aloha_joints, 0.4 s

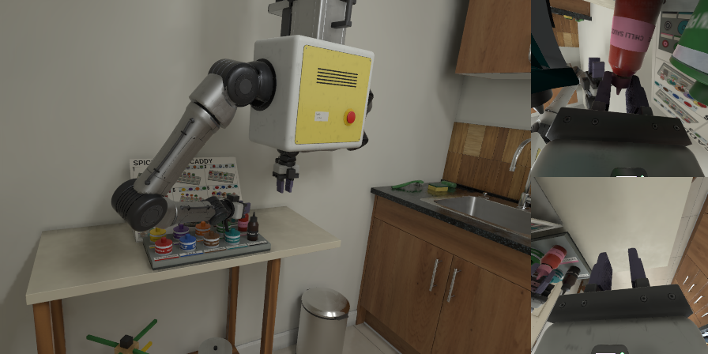R joints 47 52 -88 134 49 -85 92, 292 -194 163, 0 0 -100, -17 -99 0, 28. L joints 8 39 -68 110 -15 4 -144, 285 9 118, 34 -92 -17, 94 35 0, 25. Torso joints 547. Base. Camera -695 699 537, 76 -61 -24, -61 -79 8
[0.138, 0.686, -1.195, 1.928, -0.256, 0.078, -2.518, 0.27, 0.816, 0.914, -1.529, 2.332, 0.851, -1.486, 1.611, 0.30, 0.547, 0.000, 0.000, 0.000]

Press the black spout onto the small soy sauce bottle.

[0.135, 0.684, -1.192, 1.921, -0.258, 0.083, -2.520, 0.45, 0.816, 0.914, -1.529, 2.332, 0.851, -1.485, 1.611, 0.30, 0.547, 0.000, 0.000, 0.000]
